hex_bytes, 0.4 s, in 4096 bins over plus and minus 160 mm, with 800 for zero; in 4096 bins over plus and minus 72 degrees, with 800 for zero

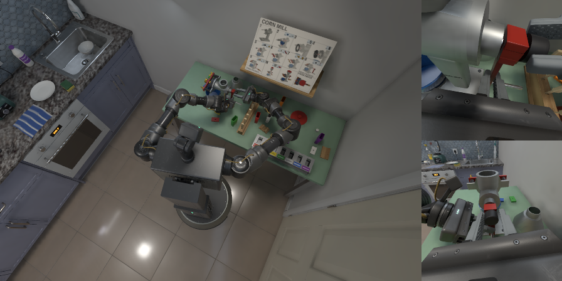R 127 1312 910, -81 31 49, 46 -17 87, 35. L 95 1400 921, 39 56 73, 88 0 -48, 9. Base. Camera 1489, -4 92 38, 100 5 0

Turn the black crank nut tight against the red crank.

7737A4836800800800AFC800800800800800800F22800800800
